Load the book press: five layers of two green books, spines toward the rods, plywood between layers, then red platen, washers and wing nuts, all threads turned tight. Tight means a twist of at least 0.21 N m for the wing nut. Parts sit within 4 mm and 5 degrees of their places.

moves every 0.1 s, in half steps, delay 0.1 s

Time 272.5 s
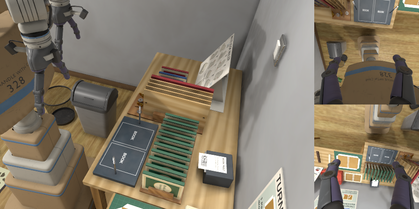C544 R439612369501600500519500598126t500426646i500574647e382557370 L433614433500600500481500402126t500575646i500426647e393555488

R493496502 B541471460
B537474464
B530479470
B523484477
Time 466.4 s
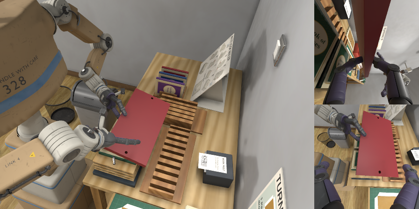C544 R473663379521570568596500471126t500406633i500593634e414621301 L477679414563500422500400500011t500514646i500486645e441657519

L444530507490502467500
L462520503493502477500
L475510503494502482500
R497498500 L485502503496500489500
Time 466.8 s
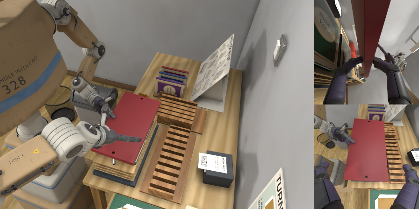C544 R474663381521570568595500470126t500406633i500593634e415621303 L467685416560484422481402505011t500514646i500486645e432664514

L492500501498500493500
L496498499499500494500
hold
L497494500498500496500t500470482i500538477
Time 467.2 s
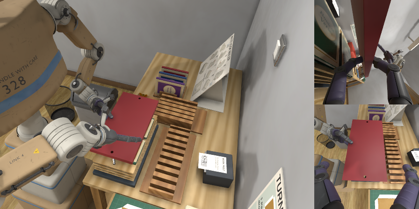C544 R474663381521570568595500470126t500406633i500593634e415621303 L466686417559481422477403506011t500514646i500486644e430666513

hold
hold
hold
hold
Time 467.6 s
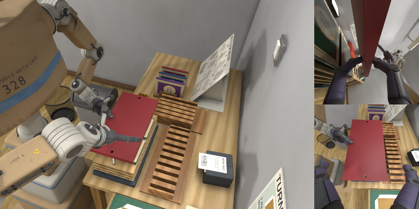C544 R474663381521570568595500470126t500406633i500593634e415621303 L465686417559481422477403507011t500514646i500486644e430666513

L498496499
L500498500
L500496500498500496500
hold
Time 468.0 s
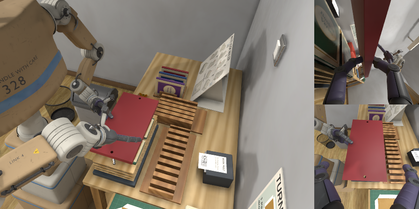C544 R474663381521570568595500470126t500406633i500593634e415621303 L466686417559481422477403507011t500514646i500486645e430666513

hold
hold
L498498499497500500500
L498500499498498503500
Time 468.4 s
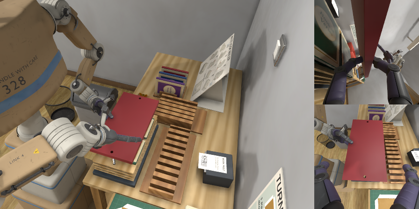C544 R474663381521570568595500470126t500406633i500593634e415621303 L466686417559480422477403507011t500514646i500486644e430666513

L500502497495498509500t500469481i500537478
L502502497494498511500
L502504497497498510500
L501504498498498509500
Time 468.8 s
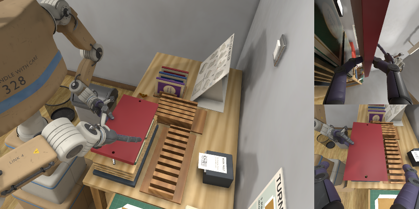C544 R474663381521570568595500470126t500406633i500593634e415621303 L466688416562483423485402510011t500514646i500486645e429667512

L497506500498500506500
L497506500499500504500
L497506500500500503500
L498504499502500501500
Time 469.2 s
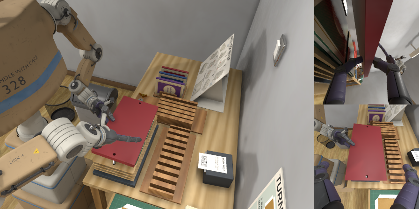C544 R474663381521570568595500470126t500406633i500593634e415621303 L466690416563487424491401510011t500514646i500486644e428667512

hold
L497496500
hold
hold
hold
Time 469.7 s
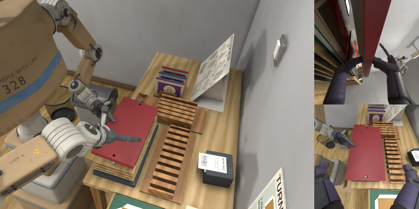C544 R474663381521570568595500470126t500406633i500593634e415621303 L466691416563488423492401509011t500514646i500486644e428667512

L497496500500500500500
L497496500501500506500
L497498500503500512500
L497502500505500522500t500475486i500529486
L497502500507500526500t500491497i500511497
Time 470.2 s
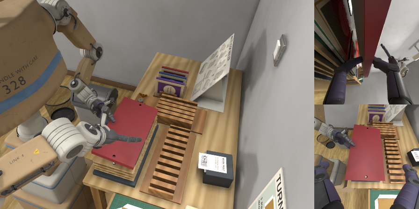C544 R474663381521570568595500470126t500406633i500593634e415621303 L467691416564493423498400507011t500514646i500486645e429666514

L499500502507500526500t500501500i500499500
L500498500509502527500t500504500i500498500
L502496501509502530500t500506500i500496500
L500496500509502530500t500510500i500493500
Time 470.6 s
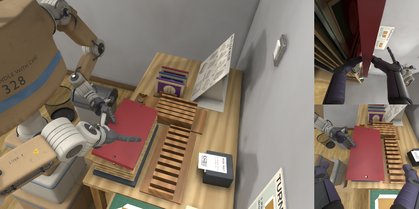C544 R474663381521570568595500470126t500406633i500593634e415621303 L467692416563510423518402502016t500515646i500483646e431663518

L498498499509502527500t500507500i500492500e528480509
L493500499513504523500t500504500i500496500
L490504503514506518500i500498500
L488506503511506511500
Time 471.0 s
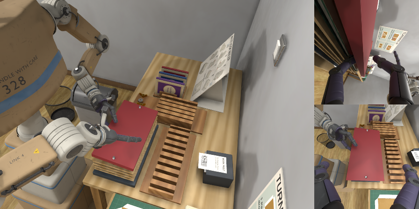C544 R474663381521570568595500470126t500406633i500593634e415621303 L467693416558528424536407494035t500524646i500472647e436658521

L483508505508504506500i500503500
R496496499 L478506505i500505499
R494496495 L472502506502502501500i500507499
R490492477 L469490506497504495500i500509499
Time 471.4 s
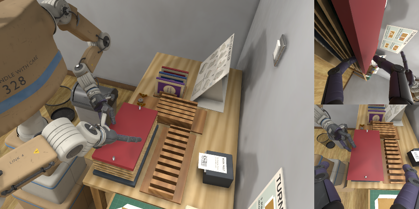C544 R474663381521570568595500470126t500406633i500593634e415621303 L464696417554536424542410488039t500524646i500468648e437657522

R485490455t500506505i500494505 L471476508494506488500
R477484429t500512509i500487509 L485454503490510477500
R471480414500498500500t500512509i500488508 L504438498487512472500
R471482414495488493500t500513508i500486508 L536434490487514474500
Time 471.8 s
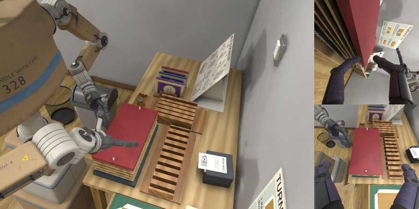C544 R471662372521570568595500470126t500411637i500589637e411620298 L459691418553529420534406489031t500524646i500477646e434656525

R476490427491476485500t500511506i500488506e472462468 L558442487491514485500
R484500449483458474500t500510504i500489505e491450483 L573458501502510501500
R490508467476442463500t500507502i500491503 L574470523515502517500
R492512484473430456500t500506501i500486501 L563478552528492532500
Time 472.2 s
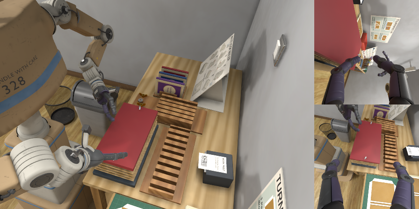C544 R467660358519572567598492481126t500424645i500576645e404613291 L467680416549518415522403493030t500524646i500477646e443648528

R493516489470426454500t500504500i500488500 L553484575538482542500
R493514492472434458500t500505500i500489500 L541488581542480543500
R493514492476442463500t500509500i500489500 L533492574540480539500
R495512491477442461500t500509500i500489500 L532498576540480539500e540410498
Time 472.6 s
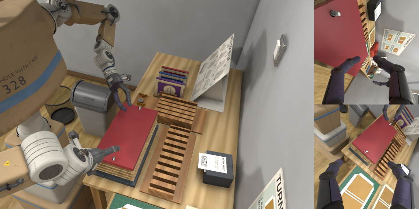C544 R466664354511580558584461538111t500432646i500560647e408607293 L481677430547550427549416474030t500524646i500477646e449627537

R495514491475438460500t500509500i500489500 L532504582542480541500e547426476
R495516491475432457500t500508500i500489500 L535512594547476544500e552436462
R495518491474426459500t500507500i500489500 L529526596550476547500
R493518489474420462500t500507500i500489500 L521538596548476548500
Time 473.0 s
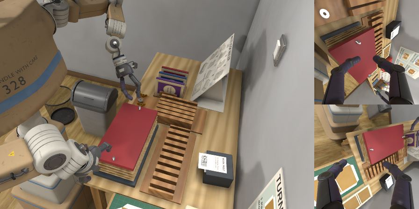C544 R465667352511586549546452575087t500444647i500547647e409604294 L488679447538578451573442464030t500524646i500477646e456611535

R493516489476416469500t500508500i500489500 L515544594548476548500
R496516489478414473500t500509500i500495500e526470528 L509546589545478546500e550478440
R496518489477412474500t500509500i500495500 L506540573539482541500e547474440
R495518491477412474500t500509500 L505530555531486529500e536476447
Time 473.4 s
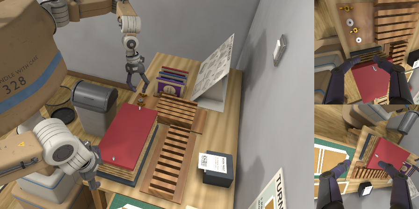C544 R465672350506592539484462591066t500453647i500536647e413600297 L492688468515598484592481466030t500524646i500477646e464607527

R492518491477410474500t500509500 L503518535519492518500e527484463
R493516489479414475500t500502499i500495499 L499506517511496509500e515488474
R493516489477418477500t500506498i500488497
R492516491480426480500t500503499i500496499
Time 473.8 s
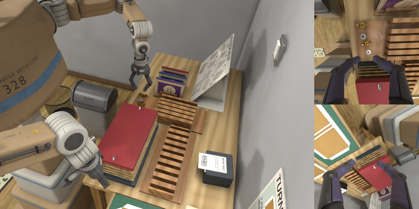C544 R464676347502596527427483566053t500463646i500533647e416595302 L493693476500600499596499471030t500524646i500477646e469603520

R493510492485442483500t500509499i500492498
R495506493490462490500t500501501i500507502
R497502498494482495500
hold
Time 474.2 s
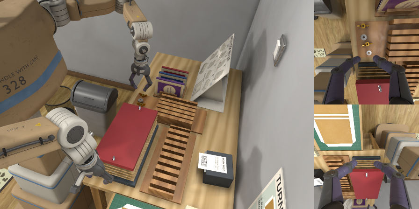C544 R463679345504598517405499531040t500469645i500525645e418593304 L493693477500600500596500471030t500524646i500477646e469603519

hold
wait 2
Li500499500
Lt500508503i500491503
Lt500525505i500474505
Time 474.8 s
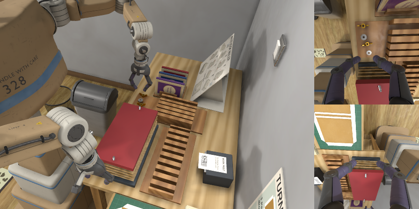C544 R463679345505599516404500529049t500467646i500533647e418592305 L493693477500600500596500471031t500524646i500477647e469603519

Lt500541502i500459502
Lt500539498i500458498
Lt500528495i500471495
Li500485496
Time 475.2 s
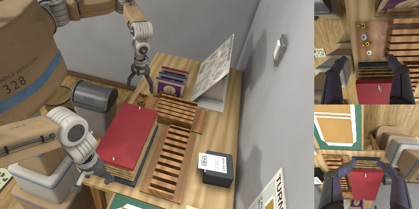C544 R463679345505599516404500529049t500467646i500533647e418592305 L493693477500600500596500471114t500566649i500435650e469603519

hold
hold
Lt500494500i500506500
Lt500488500i500512500
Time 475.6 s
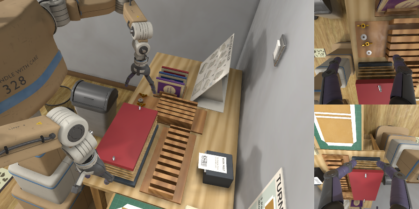C544 R463679345505599516404500529049t500467646i500533647e418592305 L493693477500600500596500471126t500574646i500426647e469603519

L497498498
Lt500491499i500510499
Lt500493499i500510499
Li500511500
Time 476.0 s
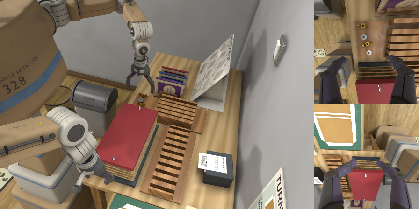C544 R463679345505599516404500529049t500467646i500533647e418592305 L493693476500600500596500471104t500561646i500440647e469603519

Lt500494500i500512500
Lt500493500i500512498
Lt500492500i500512494
Lt500492500i500512488
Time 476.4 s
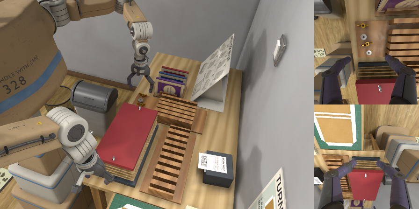C544 R463679345505599516404500529049t500467646i500533647e418592305 L493693476500600500596500471081t500553646i500455646e469603519

Lt500492499i500512486
Lt500492496i500511489
Lt500492493i500511495
Lt500491489i500508498
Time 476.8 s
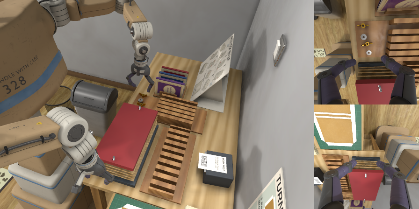C544 R463679345505599516404500529049t500467646i500533647e418592305 L493693476500600500596500471056t500542644i500470631e469603519

Lt500488488
Lt500490491
Lt500493495
Lt500495498i500501500
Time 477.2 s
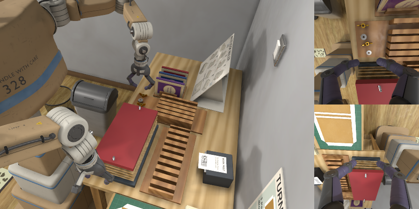C544 R463679345505599516404500529049t500467646i500533647e418592305 L493693476500600500596500471037t500530631i500476630e469603519

Lt500495499
Lt500505503i500504499
Lt500497500i500501500e504494495
L498496496
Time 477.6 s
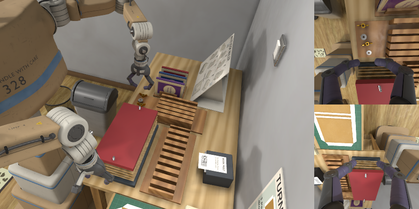C544 R463679345505599516404500529049t500467646i500533647e418592305 L493693476500600500596500471033t500528631i500478630e469603519

L497498495i500498500
L498498493e506496489
L498500493i500499500e507492491
L498498493e506498489
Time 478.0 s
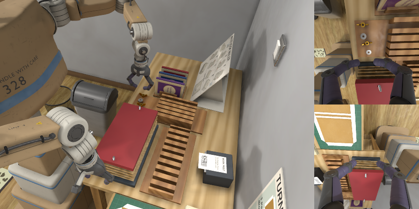C544 R463679345505599516404500529049t500467646i500533647e418592305 L493693475500600500596500471030t500523630i500477630e470602518

L498498493e505504494
L497500495e505502491
L497498495
L498498493
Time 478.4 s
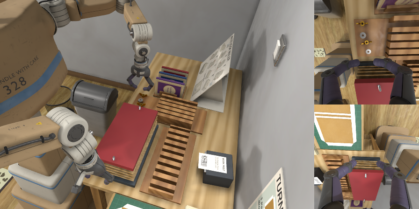C544 R464679345505599516404500529049t500467646i500533647e418593305 L493694474500600500596500471030t500523630i500477630e471601517

L498500493
L498500493
L498500493
L498498493
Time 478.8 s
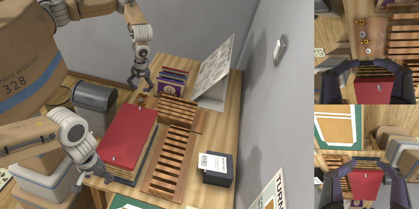C544 R463679345505599516404500529049t500467646i500533647e418592305 L493694473500600500596500471030t500523630i500477630e471601516

L498498493
L497498495
L497500495
L498500493
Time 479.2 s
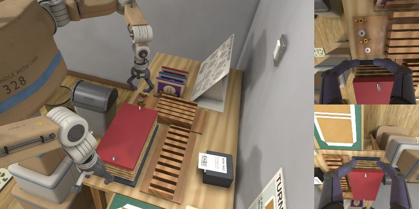C544 R463679345505599516404500529049t500467646i500533647e418592305 L493695472500600500596500471030t500523630i500477630e472602515

L498498493
L498498493
L497500495
L496504492
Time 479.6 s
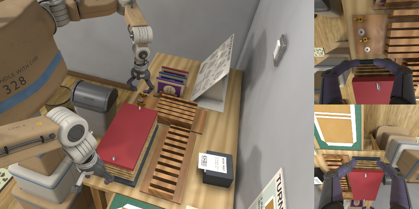C544 R463679345505599516404500529049t500467646i500533647e418592305 L493695471500600500596500471030t500523630i500477630e472602514

L496512492
L496532489
L496554489
L494572488
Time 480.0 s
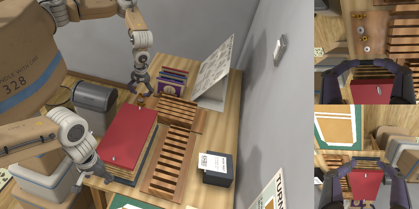C544 R463679345505599516404500529049t500467646i500533647e418592305 L493700469500600500596500471030t500523630i500477630e473604512

L493580489
L495570493
L497554498
L497538498
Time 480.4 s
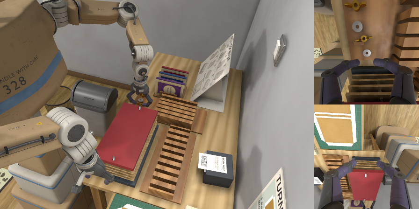C544 R464679345505599516404500529049t500467646i500533647e418592305 L492716467499600501596501471030t500523630i500477630e475613507

L496520499
L497508500
L497500500
hold
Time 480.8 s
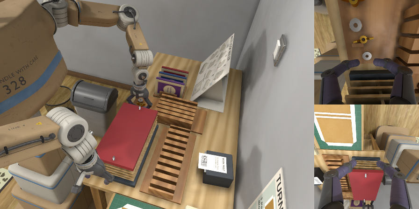C544 R463679345505599516404500529049t500467646i500533647e418592305 L492721467500600500596500471030t500523630i500477630e475617506

hold
hold
L498512499496500499500
L498526499494500501500
L497528500494500501500
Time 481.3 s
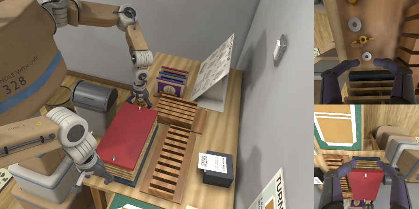C544 R463679345505599516404500529049t500467646i500533647e418592305 L492722467500600498596500471030t500523630i500477630e474617506

L497520500
L497512500
L498506499
L498502499
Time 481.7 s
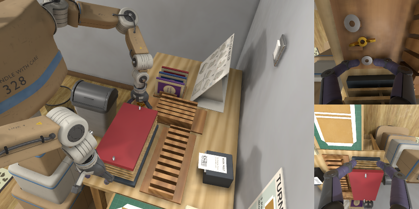C544 R463679345505599516404500529049t500467646i500533647e418592305 L492727467499600497596500471030t500523630i500477630e474621506

hold
hold
Lt500495500i500505500
hold
hold
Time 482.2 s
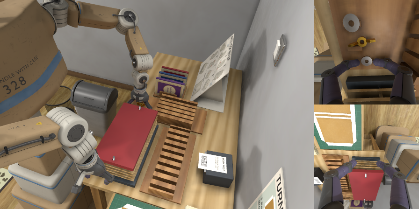C544 R463679345505599516404500529049t500467646i500533647e418592305 L492727467500600497596499471028t500522630i500478630e474621506

Lt500498500i500505500
Lt500501499i500502499
Lt500499499i500505498
Li500504498
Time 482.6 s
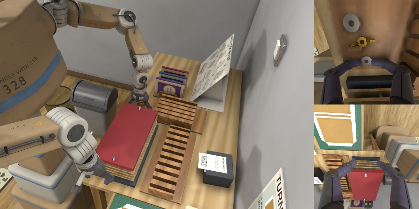C544 R463679345505599516404500529049t500467646i500533647e418592305 L492727467500600497596499471021t500519630i500481631e474621506

Lt500497499i500504498
L497496500i500504499
L497490500
L497482500i500505499
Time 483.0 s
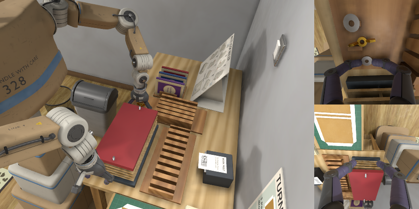C544 R463679345505599516404500529049t500467646i500533647e418592305 L492727467500600497596499471020t500519629i500482630e474621506

L497468500t500496499i500506498
L497460500
L497470500t500494498i500508497
Lt500494497i500509496
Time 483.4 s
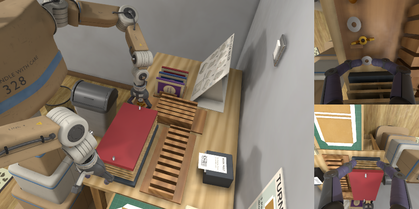C544 R463679345505599516404500529049t500467646i500533647e418592305 L492722467500600497596499471020t500519630i500483630e474618508

hold
Lt500493496i500511494
L498496499
L498484499t500492496i500512494
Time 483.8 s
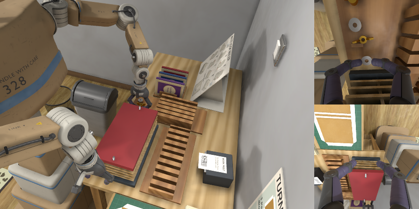C544 R464679345505599516404500529049t500467646i500533647e418592305 L492721467500600497596499471020t500519630i500482631e474617508

L498468499503500500500
L496446499
L497428498504496501500
L498418493504484501500
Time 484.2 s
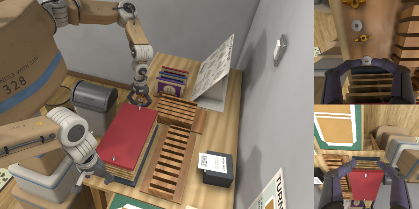C544 R464679345505599516404500529049t500467646i500533647e418592305 L492713467500600498596499471020t500518630i500482631e474614509

L500416487504466501500
L499422482504444501500e507456485
L500424474502424501500e509450479
L499430469502414501500e511438470
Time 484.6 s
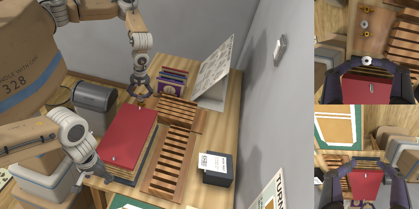C544 R464679345505599516404500529049t500467646i500533647e418592305 L493697465500600500600500500020t500518630i500482631e474606510

L498436468502410501500e509444466
L494444452500408503500e510454455
L486456433498406503500e512464443
L480474413498408503500e515482426
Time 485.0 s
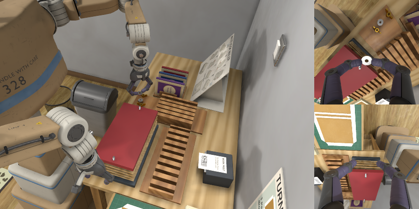C544 R463679345505599516404500529049t500467646i500533647e418592305 L492685456499600500580501560020t500518630i500482631e476594504

L474486398498406503500e515490413
L470494392496408505500e512502413
L470494390496408505500e508508412
L470494390495410506500e502514410
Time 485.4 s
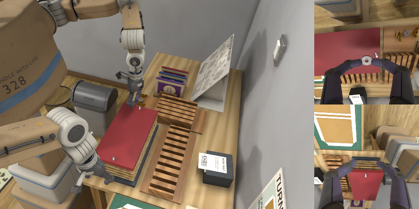C544 R463679345505599516404500529049t500467646i500533647e418592305 L487683435498600497526503596020t500518630i500482631e479591488

L469496391495410506500e495504409
L468496388495408506500e491510409
L471494388497408508500e485516406
L471494391498410509500
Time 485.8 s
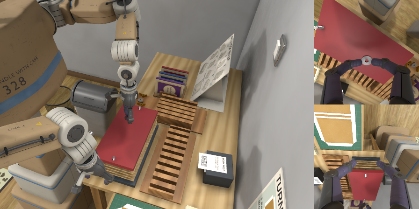C544 R463679345505599516404500529049t500467646i500533647e418593305 L482682412496600493464505593020t500518630i500482631e478593469

L471494391497410508500
L472496397497414508500
L472498399497420508500
L474502413498436506500
